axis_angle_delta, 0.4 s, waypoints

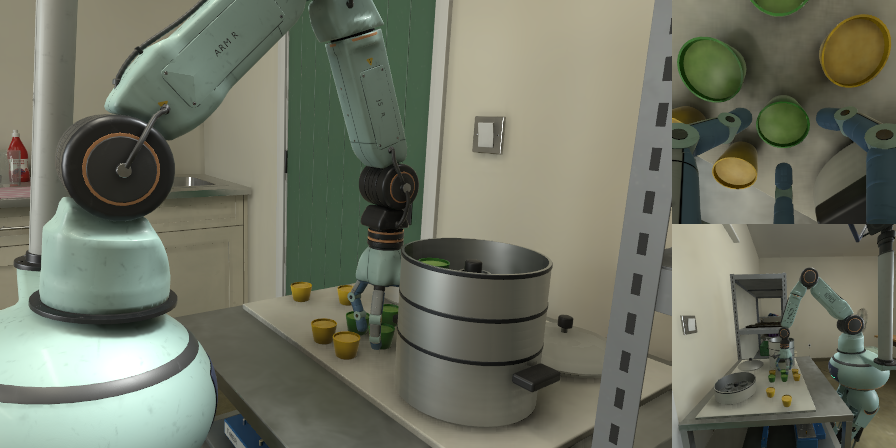R 395 -6 45, 0 0 -100, 23 -97 0, 66, tips 0 -41 146, 35 21 146, -36 20 147. Base. Camera -121 -662 394, 53 83 -19, 85 -53 3

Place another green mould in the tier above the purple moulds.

position: -0.1 0.0 -0.2; rotation: 0.09 -1.00 -0.05 0.1; gripper: 6.0; thumb: 0.0 0.6 0.0; index: -0.3 -0.2 0.1; middle: 0.0 0.0 0.0
base: 0.0 0.0 0.0
